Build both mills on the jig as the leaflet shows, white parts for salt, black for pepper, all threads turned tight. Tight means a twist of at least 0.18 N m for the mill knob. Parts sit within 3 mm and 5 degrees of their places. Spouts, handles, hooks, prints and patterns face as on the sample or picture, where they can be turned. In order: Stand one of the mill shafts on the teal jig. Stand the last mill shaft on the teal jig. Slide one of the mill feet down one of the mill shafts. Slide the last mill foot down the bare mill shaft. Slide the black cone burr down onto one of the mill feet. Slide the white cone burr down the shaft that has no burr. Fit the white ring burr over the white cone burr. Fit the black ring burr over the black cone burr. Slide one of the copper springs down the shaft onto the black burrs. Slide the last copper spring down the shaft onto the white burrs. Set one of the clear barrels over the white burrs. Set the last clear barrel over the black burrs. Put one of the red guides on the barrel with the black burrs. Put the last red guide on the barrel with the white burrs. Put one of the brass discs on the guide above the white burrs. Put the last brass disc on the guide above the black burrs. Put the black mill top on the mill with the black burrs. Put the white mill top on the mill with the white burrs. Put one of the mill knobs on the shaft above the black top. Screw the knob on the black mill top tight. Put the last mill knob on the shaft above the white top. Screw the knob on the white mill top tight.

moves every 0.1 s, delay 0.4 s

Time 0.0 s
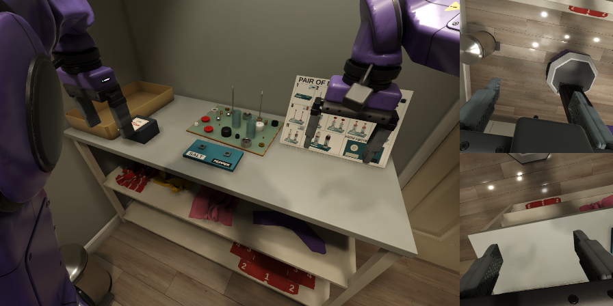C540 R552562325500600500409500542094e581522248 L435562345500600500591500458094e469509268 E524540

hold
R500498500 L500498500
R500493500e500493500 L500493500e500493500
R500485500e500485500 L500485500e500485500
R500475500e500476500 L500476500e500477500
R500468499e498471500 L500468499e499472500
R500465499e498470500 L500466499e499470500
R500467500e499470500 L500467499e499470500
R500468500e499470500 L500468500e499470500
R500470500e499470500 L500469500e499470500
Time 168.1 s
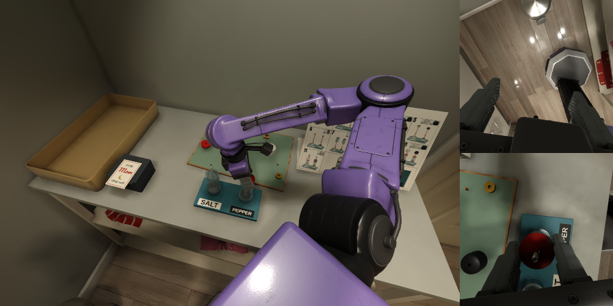C549 R517636338534594501503500400044e579563337 L368559214500600500573500568094e452505215 E457550

R500500500
hold
hold
hold
hold
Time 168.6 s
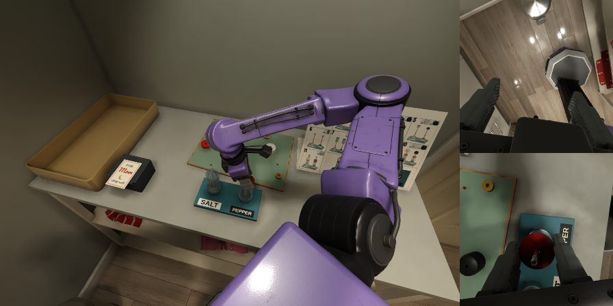C549 R517638338534594501503500400044e579563338 L368559214500600500573500568094e452505216 E457550

hold
R500500500500500500517
hold
hold
hold
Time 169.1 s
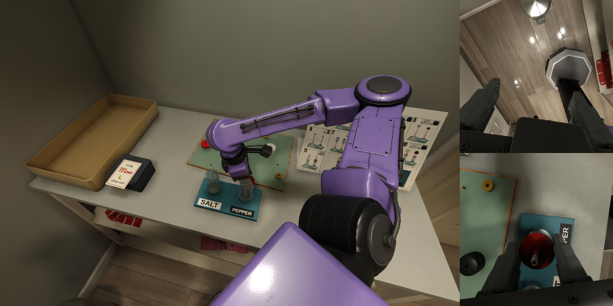C549 R517638338534594501503500400044e579563338 L368559214500600500573500568094e452505215 E457550

R499498499
R492491499
R485482499
R476473500
R470468501500499500500
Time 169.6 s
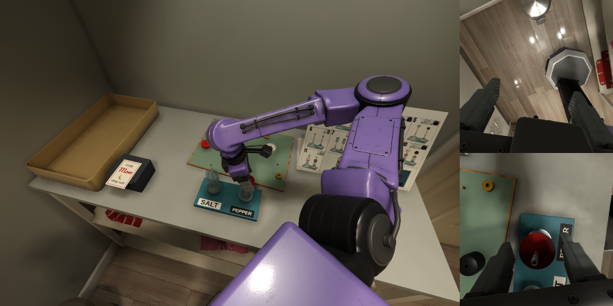C549 R517638338534594500503500400061e579563338 L368559214500600500573500568094e452505215 E457550

R469471507500497500500
R469477515500494500500
R471487530500490500500e472489507
R471496544500486500500e471498509
R471506556500483500500
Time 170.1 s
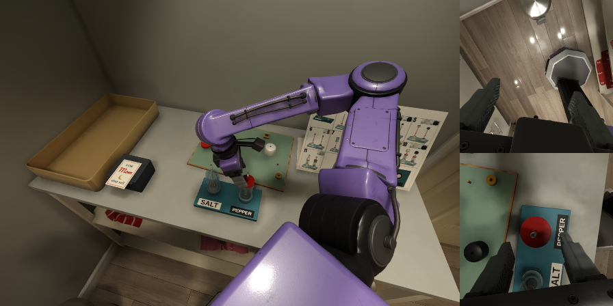C549 R509629338534594501503500400061e571555340 L368559214500600500573500568094e452505215 E457550

R471514564500481500500
R471522566500479500500
R472527567500478501500
R473532565501477501500e471523510
R474535565501476501500e470526509
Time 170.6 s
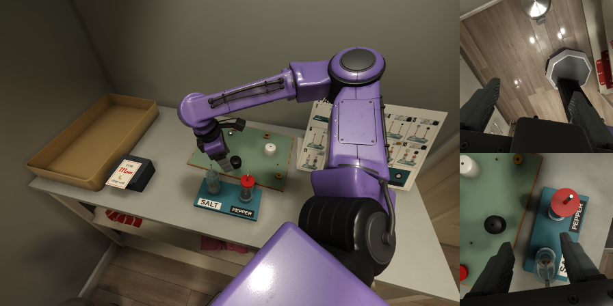C549 R498627354534594506520499402061e559552343 L368559214500600500573500568094e452505215 E457550

R475537564501476501500e469529508
R474536565501477501500e467530506
R474535564501478501500
R474534562501480501500
R477534555502482500500
